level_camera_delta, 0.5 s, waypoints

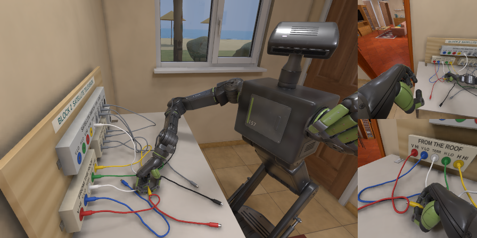R -99 576 494, 15 87 -47, -95 0 -30, 0, tips 18 35 106, 18 57 108, 6 43 67, -10 41 61, -21 40 54. L 259 164 296, -33 82 47, 82 0 57, 10, tips 17 -29 107, 18 -65 108, 6 -44 74, -10 -40 66, -21 -39 60. Base. Camera 574, 1 45 89, 100 -3 0

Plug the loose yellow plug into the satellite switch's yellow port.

R529440515500524499501t501511494i502488493m500501497r500501496l500501498 L500500500500500500499t500500500i500500500m500500499r500500499l500500500 B500500500
